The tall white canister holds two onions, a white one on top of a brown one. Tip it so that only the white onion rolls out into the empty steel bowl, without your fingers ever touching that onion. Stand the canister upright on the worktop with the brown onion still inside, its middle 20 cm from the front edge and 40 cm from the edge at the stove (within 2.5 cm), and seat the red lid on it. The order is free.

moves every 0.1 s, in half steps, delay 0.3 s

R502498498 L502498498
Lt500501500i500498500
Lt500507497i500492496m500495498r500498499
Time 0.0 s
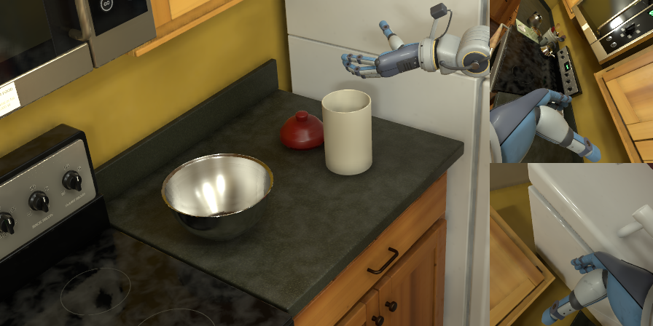C532 R616654705403487522524491597081t513490603i518589604m503590605r489590602e700635610 L543663615444485581578456546081t513510603i518411604m503411605r489410602e660636559

Lt500514493i500486492m500490494r500492496
Lt499517489i500481487m500482488r500488493
Lt500515488i500485489m500487490r500482487
Lt499509492i500490491m500491493r500487490
Lt501504495m500494495
Lr500496497
hold
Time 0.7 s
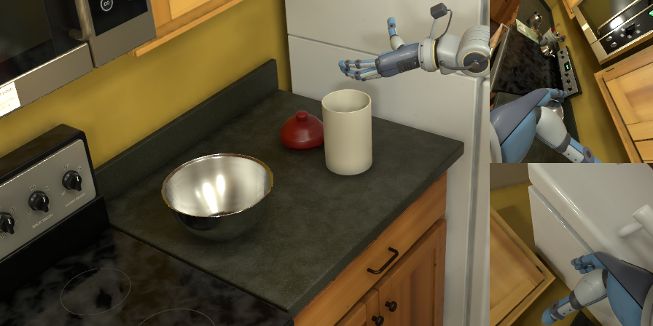C532 R616654705403487522524491597081t513490603i518589604m503590605r489590602e700635610 L543663615444485581577456546081t512527594i518395595m503395596r489398595e661636559

L497504508500500502500r500499499
L487512521498502504500
L477524537493504505500
L467536554491506507500
L463550570489506509500
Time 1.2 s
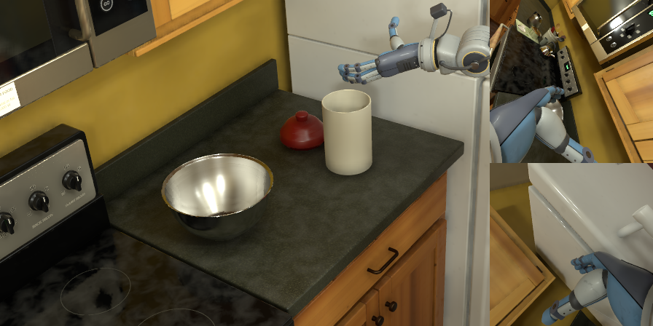C532 R616654705403487522524491597081t513490603i518589604m503590605r489590602e700635610 L543664616444485581578457546081t513531589i518390590m503389591r489389588e660636560

L462564580487508510500
L465574584486510512500
L471578585488510513500
L481584582488510513500
L488588579491512511500
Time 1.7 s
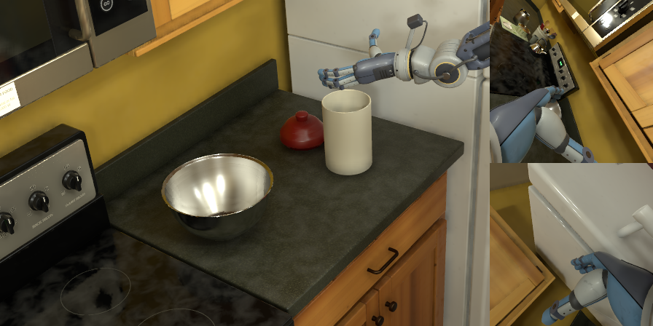C532 R616654705403487522524491597081t513490603i518589604m503590605r489590602e700635610 L534675632449489585583466545081t513531589i518390590m503389591r489389588e642634573

L495592574491512511500
L503596571491512511500
L510598566491512511500
L516600563493514511500
L523602557493514509500
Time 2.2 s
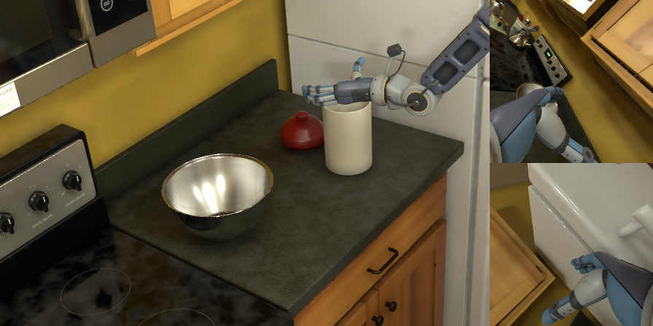C532 R616654705403487522524491597081t513490603i518589604m503590605r489590602e700635610 L528696652458493591589479540081t513531589i518390590m503389591r489389588e619640595

L528604550493512509500
L535604545495512509500
L541606540495514509500
L540598531495514507500e470578563
L537584523497512506500e479572554
